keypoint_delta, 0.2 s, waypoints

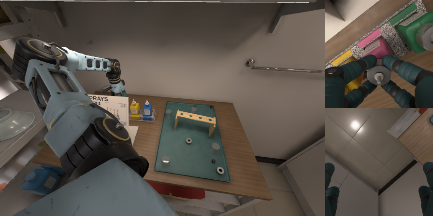R 505 252 40, 0 100 0, -58 0 82, 112, tips 19 -66 131, 19 66 131, -19 66 131, -19 -66 131. L -250 480 576, 0 100 0, -75 0 66, 6, tips 19 12 130, 19 -10 130, -19 -10 130, -19 11 130. Base. Head 55 43. Camera 606, 0 68 73, 100 0 0

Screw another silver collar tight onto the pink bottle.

R500500500500500501500500501i500500500m500500500r500500500 L500501500512500503485500498t499492497i500515493m500513494r500485493 B500500500
